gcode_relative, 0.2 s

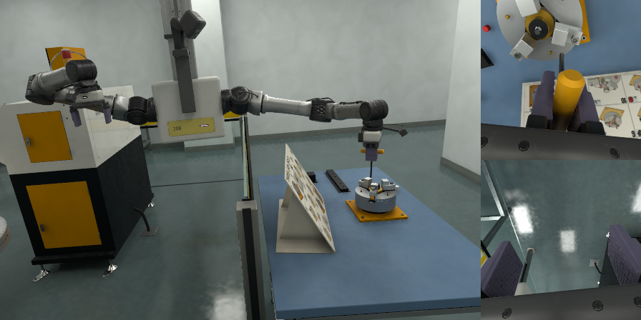R 364 -325 463, 0 0 -100, 0 -100 0, 94. L 456 666 240, 0 0 -100, 84 -55 0, 17. Base. Camera 1543 86 628, -95 8 -30, 11 99 -9

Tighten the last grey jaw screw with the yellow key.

T2 G91 G1 X6.1 Y-0.6 Z0.6 A0.0 B0.1 C16.4 S7.6
